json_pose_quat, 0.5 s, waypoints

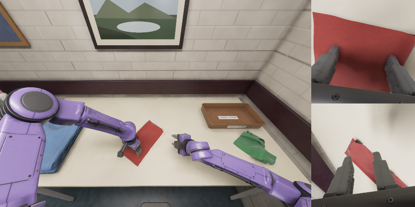R 456 -110 102, 63 32 -71, -74 -1 -67, 34. L 439 135 14, 0 0 -100, 54 84 0, 79. Base. Head 0 43. Camera 133 -1 688, 73 0 -68, 0 -100 0
{"right": {"position": [0.456, -0.110, 0.102], "rotation": [0.355, -0.695, 0.608, -0.145], "gripper": 0.034}, "left": {"position": [0.439, 0.135, 0.014], "rotation": [0.001, 0.282, 0.959, 0.001], "gripper": 0.079}, "base": [0.000, 0.000, 0.000], "head": [-0.001, 0.750]}

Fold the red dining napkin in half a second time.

{"right": {"position": [0.457, -0.109, 0.102]}, "left": {"position": [0.373, 0.102, 0.013], "rotation": [0.002, 0.142, 0.990, 0.000], "gripper": 0.080}, "base": [-0.001, 0.000, -0.001]}
